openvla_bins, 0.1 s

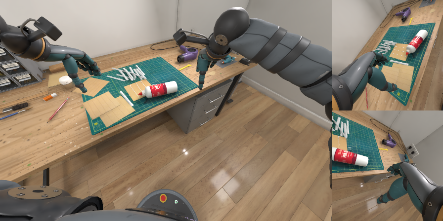R 134 -132 449, 3 61 79, 13 -79 60, 93, tips 15 -7 124, 21 101 125, 4 101 125, -12 101 122, -28 101 104. L -265 -107 403, 13 63 76, -11 78 -62, 79, tips 15 0 124, 21 -93 126, 4 -94 125, -12 -94 122, -28 -97 106. Camera 1211, 0 -64 -77

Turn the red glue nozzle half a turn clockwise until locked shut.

113 124 136 133 125 119 245 128 128 128 128 128 128 128 128 128 128 128 128 128 128 128 129 128 130 127 130 114 152 128 125 128 128 131 128 128 131 128 128 131 128 128 131 129
